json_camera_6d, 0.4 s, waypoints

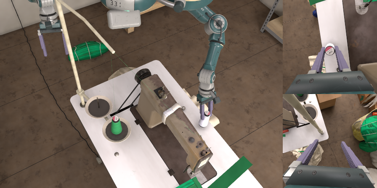R -373 -183 1245, 2 83 56, -99 10 -11, 80. L 310 103 1361, 13 78 61, -88 37 -29, 33. Camera 1268, 4 -56 -83
{"right": {"position": [-0.373, -0.183, 1.245], "rotation": [0.150, 0.552, -0.820, -0.988, 0.103, -0.112], "gripper": 0.080}, "left": {"position": [0.310, 0.103, 1.361], "rotation": [0.449, 0.504, -0.738, -0.885, 0.368, -0.287], "gripper": 0.033}}

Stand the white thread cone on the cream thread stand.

{"right": {"position": [-0.373, -0.182, 1.245], "rotation": [0.150, 0.552, -0.820, -0.988, 0.102, -0.112], "gripper": 0.080}, "left": {"position": [0.276, 0.024, 1.222], "rotation": [0.217, 0.567, -0.795, -0.975, 0.164, -0.148], "gripper": 0.020}}
